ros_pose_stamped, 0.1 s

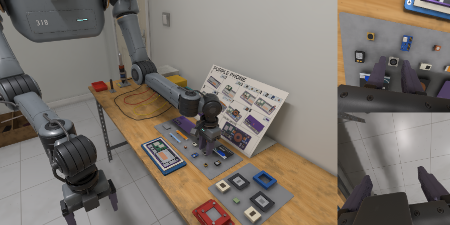R 598 -103 99, 0 0 -100, 0 -100 0, 94. L 509 366 37, 0 0 -100, -100 -2 0, 32. Base. Camera 973 -103 603, -73 45 -52, 53 85 -1
right_pose: {position: {x: 0.5984, y: -0.1026, z: 0.0993}, orientation: {x: -1.000, y: 0.000, z: 0.000, w: 0.000}}
right_gripper: {position: 0.0940}
left_pose: {position: {x: 0.5087, y: 0.3657, z: 0.0374}, orientation: {x: 0.716, y: -0.699, z: 0.000, w: 0.001}}
left_gripper: {position: 0.0324}
base: {forward: 0.0000, left: 0.0000, turn_left: 0.000}

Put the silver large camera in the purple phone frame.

left_pose: {position: {x: 0.5087, y: 0.3657, z: 0.0344}, orientation: {x: 0.716, y: -0.698, z: 0.000, w: 0.000}}
base: {forward: -0.0001, left: 0.0001, turn_left: 0.000}
